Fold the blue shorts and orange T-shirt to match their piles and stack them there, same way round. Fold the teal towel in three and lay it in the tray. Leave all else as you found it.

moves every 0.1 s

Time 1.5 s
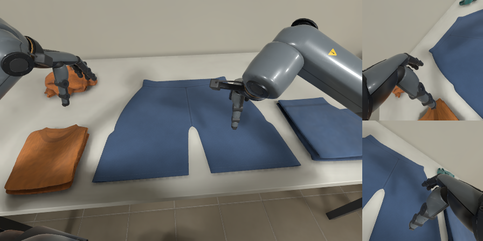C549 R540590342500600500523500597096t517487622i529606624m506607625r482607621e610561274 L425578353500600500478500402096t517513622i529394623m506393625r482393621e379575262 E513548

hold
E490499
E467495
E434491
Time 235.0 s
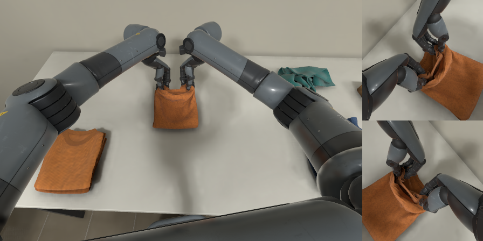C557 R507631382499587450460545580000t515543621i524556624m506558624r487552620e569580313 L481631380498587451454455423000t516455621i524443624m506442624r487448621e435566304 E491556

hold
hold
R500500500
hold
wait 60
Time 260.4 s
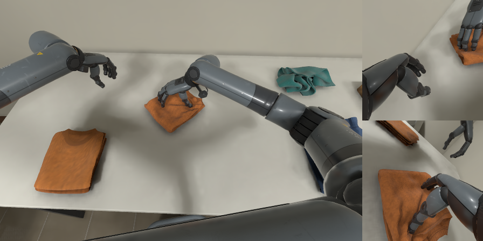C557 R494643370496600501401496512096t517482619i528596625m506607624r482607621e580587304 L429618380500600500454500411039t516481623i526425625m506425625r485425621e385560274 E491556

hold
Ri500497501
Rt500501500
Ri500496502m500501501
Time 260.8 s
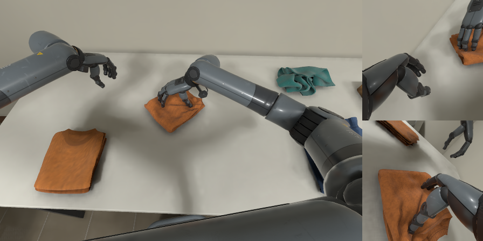C557 R494643370497600501401496512096t516482619i528596626m506607624r482607621e580587304 L429618380500600500454500411039t516481623i526425625m506425625r485425621e385560274 E491556

Ri500497501
Ri500497500
Ri500500499
Ri500504498
Ri501507498m500501499
Ri501509497
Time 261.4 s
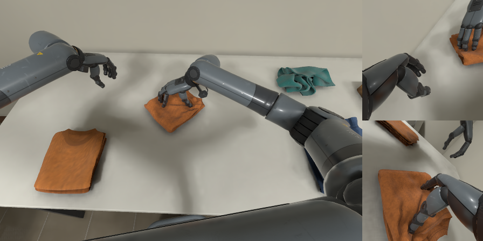C556 R494643370496600501401496512096t516482619i528595627m506607625r482607621e580587304 L429618380500600500454500411039t516481623i526425625m506425625r485425621e385560274 E491556

Ri501510497m500500499
Ri501511496
Rt501500500i501511496
R500502500i501510496
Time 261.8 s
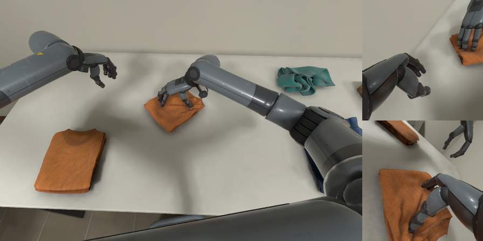C557 R494643370497600501401497512096t516483619i529602625m506608624r482607621e580587304 L429618380500600500454500411039t516481623i526425625m506425625r485425621e385560274 E491556

hold
Ri501507497
R501502500500501499500m500499501
R501502500500503499500
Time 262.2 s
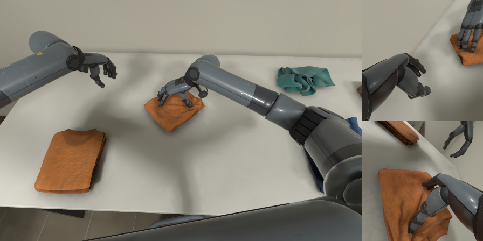C557 R494643370497600501401497512096t517483619i529607623m506608624r482607621e580587304 L429618380500600500454500411039t516481623i526425625m506425625r485425621e385560274 E491556

R501502501499505499500
R502502501499508499500
R501502500500510499500
R501502500500512499500m500498500r500500499
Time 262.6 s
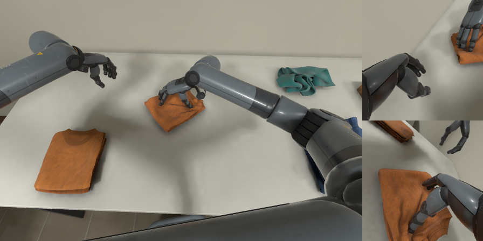C557 R494643370498600501403497523096t517483619i529607623m506608625r482607621e581588303 L429618380500600500454500411039t516481623i526425625m506425625r485425621e385560274 E491556

R501503500500514499500i500503499
R500503500500515500500
R500502500499515500500m500498501
R501502500499515499500i500501500r500500501
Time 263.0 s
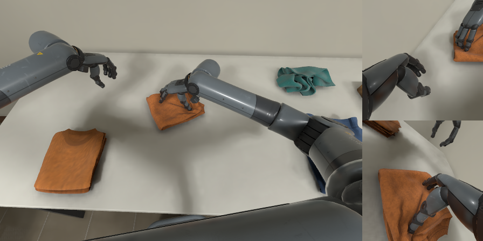C556 R494643370497600501410497543096t517482619i529610622m506607624r482607620e583591300 L429618380500600500454500411039t516481623i526425625m506425625r485425621e385560274 E491556

R501502500500515499500i500499501
R500503499500516499500i500497501
R500503499500516500500
R501502500499516500500
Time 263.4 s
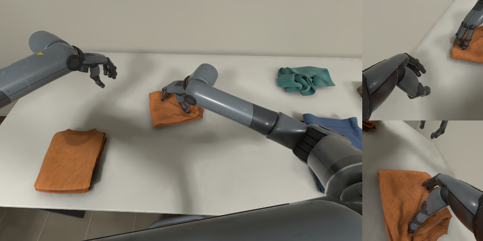C556 R494643370498600502422497562096t517483619i529605624m506607625r482607621e582595296 L429618380500600500454500411039t516481623i526425625m506425625r485425621e385560274 E491556

R501502500499515499500i500501500
R501503500500515499500
R501503500499516499500i500502499
R500502500499516499500t500501500
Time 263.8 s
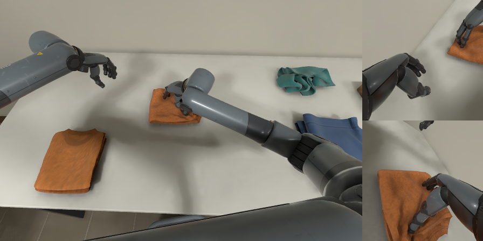C557 R494643370498600502438497578096t517482619i529606623m506607625r482607621e580600293 L429618380500600500454500411039t516481623i526425625m506425625r485425621e385560274 E491556

R500503500499516499500
R501503500499516500500
R501503500500515500500m500499500
R501503500500515499500t500499500
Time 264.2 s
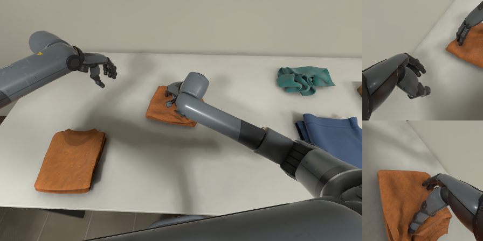C557 R494643370498600503457497590096t516483619i529607623m506607625r482607621e576604290 L429618380500600500454500411039t516481623i526425625m506425625r485425621e385560274 E491556

R501502500499516499500
R501502500499516499500
R501503500499516499500t501500500i500499500m500499500
R500503500499516500500m500500501
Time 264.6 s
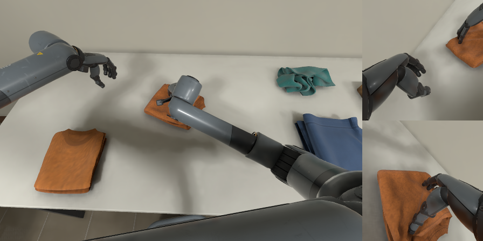C557 R494643370499600503476497597096t516482619i529607623m506607625r482607621e570607288 L429618380500600500454500411039t516481623i526425625m506425625r485425621e385560274 E491556

R500502500499515500500m500500501r500500499
R501502500499515500500m500500501
R501503500499516499500i500499500m500499500
R501503500499516499500i500498501
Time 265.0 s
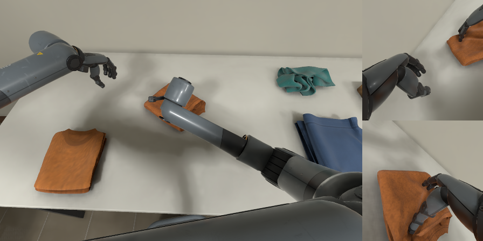C556 R494643370500600503499497600096t516482619i529606623m506607625r482607620e564609288 L429618380500600500454500411039t516481623i526425625m506425625r485425621e385560274 E491556

R501502500499516500500i500496501r500500501
R501502500499516500500i499494502
R500503500499516500500i499494502
R500502500499515500500i499494502
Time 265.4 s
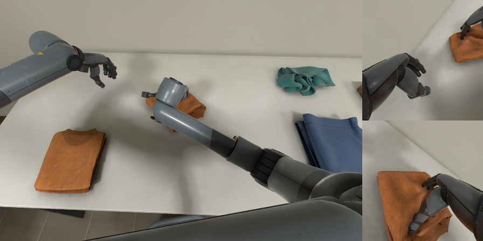C557 R494643370500600503525497597096t516482619i529602624m506607625r482607621e557609287 L429618380500600500454500411039t516481623i526425625m506425625r485425621e385560274 E491556

R501502499499515500500i499495501
R501503499499516499500i500495501
R500503500499516500500
R500502500499516500500m500501500r500499500
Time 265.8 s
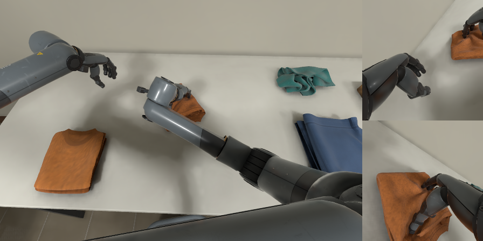C556 R494643370501600503544497590096t516482619i528598625m506606625r482607621e550609288 L429618380500600500454500411039t516481623i526425625m506425625r485425621e385560274 E491556

R501502500499516500500i500497501
R501502500499515500500i500497501
R500502500499514500500i500496501
R501503499499513500500
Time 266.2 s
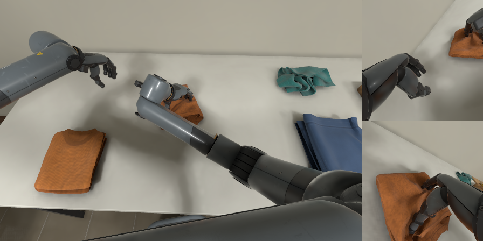C557 R494643370502600503565497576096t516482618i528597626m506606625r482607621e543608289 L429618380500600500454500411039t516481623i526425625m506425625r485425621e385560274 E491556

R501502499499510500500i500498500m500502499
R500502500499507500500
R501502500499505500500
R501502500499504501500
